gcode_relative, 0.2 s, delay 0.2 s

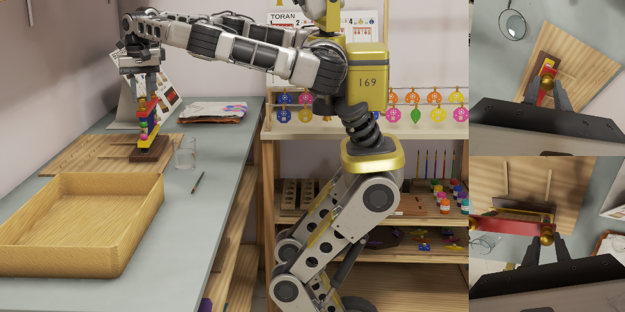R 568 -104 195, 0 0 -100, 40 -92 0, 27. L 559 57 195, 0 1 -100, 97 26 0, 27. Base. Camera 69 1805 591, 13 -94 -31, -99 -12 -4

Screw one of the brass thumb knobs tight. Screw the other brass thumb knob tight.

T1 G91 G1 X0.4 Y-0.1 Z-0.2 A0.2 B0.1 C-21.5 S24.8
T2 G91 G1 X0.0 Y0.0 Z0.0 A0.1 B-0.1 C-21.4 S24.9
